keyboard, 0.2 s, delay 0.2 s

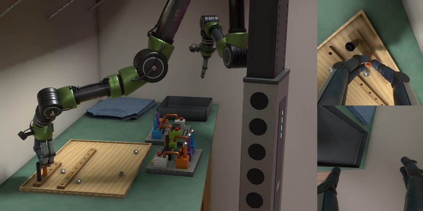R 200 386 2351, -21 67 71, -18 -74 64, 126, tips 0 -75 146, 12 74 147, -12 74 147. L -394 595 1538, 0 100 1, -66 0 75, 3, tips 0 10 145, 12 -8 146, -12 -11 147. Base. Camera 1481, 0 25 97, 100 0 0

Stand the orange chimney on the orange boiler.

L> d16 r29 w24 e3 l1 x3
